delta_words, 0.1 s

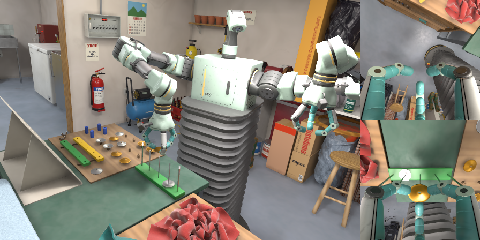R -37 451 843, 0 100 0, -23 0 97, 37, tips 0 -28 133, 23 12 133, -22 11 133. L 423 292 726, 0 100 0, -99 0 -11, 31, tips 0 23 132, 20 -12 133, -20 -12 133. Base. Camera 1410, 3 36 93, 100 -8 0

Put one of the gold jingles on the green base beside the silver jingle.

R left 1 down 14 away 1 close 15t500504498i495497497m506497497 L right 0 open 1t500500500i500500500m500500500 B500500500
